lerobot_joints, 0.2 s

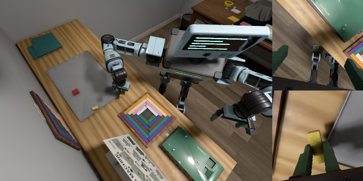R joints 105 96 -69 136 94 -91 41, 327 -409 67, 0 0 -100, -1 -100 0, 21. L joints 156 37 -92 95 -61 105 -118, 478 182 295, 0 0 -100, 0 -100 0, 110. Torso joints 322. Base. Camera 825 -191 948, -52 -12 -85, -26 96 3
{"right_j1.pos": 105.4, "right_j2.pos": 96.2, "right_j3.pos": -69.3, "right_j4.pos": 136.2, "right_j5.pos": 94.0, "right_j6.pos": -90.9, "right_j7.pos": 40.9, "right_grip.pos": 19, "left_j1.pos": 156.2, "left_j2.pos": 36.9, "left_j3.pos": -92.3, "left_j4.pos": 95.2, "left_j5.pos": -61.2, "left_j6.pos": 104.9, "left_j7.pos": -118.3, "left_grip.pos": 100, "t1.pos": 322.0, "forward.pos": 0.0, "left.pos": 0.0, "turn_left.pos": 0.0}

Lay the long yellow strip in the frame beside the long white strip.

{"right_j1.pos": 105.1, "right_j2.pos": 88.4, "right_j3.pos": -67.8, "right_j4.pos": 135.9, "right_j5.pos": 93.6, "right_j6.pos": -93.2, "right_j7.pos": 38.7, "right_grip.pos": 12, "left_j1.pos": 156.1, "left_j2.pos": 36.9, "left_j3.pos": -92.3, "left_j4.pos": 95.2, "left_j5.pos": -61.2, "left_j6.pos": 104.9, "left_j7.pos": -118.4, "left_grip.pos": 100, "t1.pos": 322.0, "forward.pos": 0.1, "left.pos": 0.1, "turn_left.pos": 0.0}
